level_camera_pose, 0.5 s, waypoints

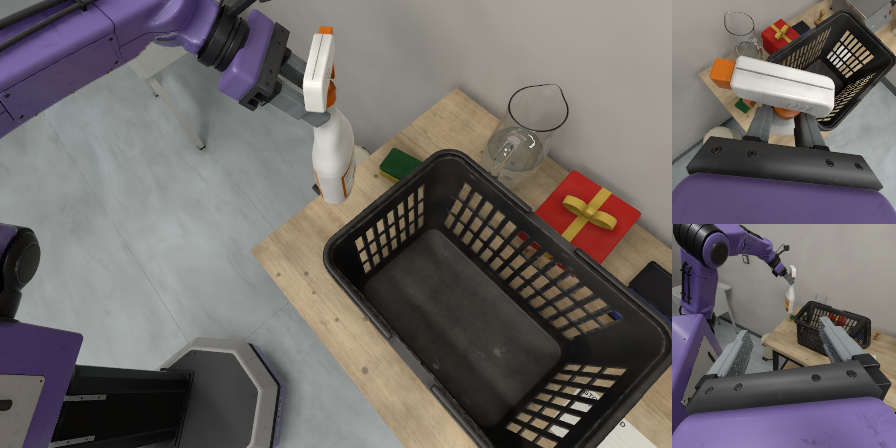R -318 276 -210, 35 22 91, 93 -23 -30, 94. L -65 410 343, 70 70 -12, -17 -1 -99, 33. Camera 813, -10 92 38, 99 11 0
R421569198535522591593477470094 L484603336570570488483499401033

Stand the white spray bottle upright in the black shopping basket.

R420569197 L499582317569570479471500404019
